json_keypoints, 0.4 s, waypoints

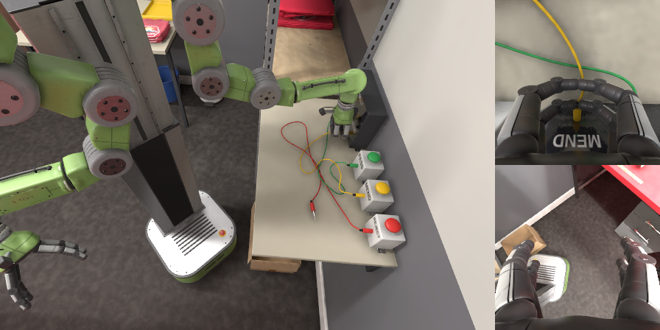R 193 -390 89, 59 14 -79, 15 -99 -7, 126, tips 18 -74 147, 18 74 147, -18 74 147, -18 -74 147. L 332 630 31, 7 7 -100, -70 71 0, 0, tips 18 5 128, 18 -5 129, -18 -8 131, -18 8 131. Base. Camera 602 -109 776, -42 39 -82, 65 76 2
{"right": {"points": [122.4, -407.0, 184.7, 182.6, -317.9, 94.3, 204.0, -462.1, 84.6], "thumb": [18.4, -73.8, 146.7], "index": [18.4, 73.6, 146.7], "middle": [-18.4, 73.6, 146.7], "ring": [-18.4, -73.6, 146.7]}, "left": {"points": [324.1, 621.5, 150.1, 325.3, 636.9, 30.7, 339.4, 622.7, 30.7], "thumb": [18.2, 5.3, 128.5], "index": [18.4, -4.5, 128.6], "middle": [-18.4, -7.8, 130.9], "ring": [-18.4, 8.4, 130.9]}, "base": [0.0, 0.0, 0.000]}

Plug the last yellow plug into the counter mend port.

{"right": {"points": [122.0, -407.0, 184.7, 182.3, -317.8, 94.4, 203.8, -462.0, 84.6]}, "left": {"points": [323.8, 612.9, 163.7, 318.2, 635.7, 44.3, 346.5, 607.2, 44.3], "thumb": [18.2, 19.3, 130.4], "index": [18.4, -19.3, 130.3], "middle": [-18.4, -19.9, 130.0], "ring": [-18.4, 19.6, 130.1]}, "base": [0.1, 0.2, 0.000]}
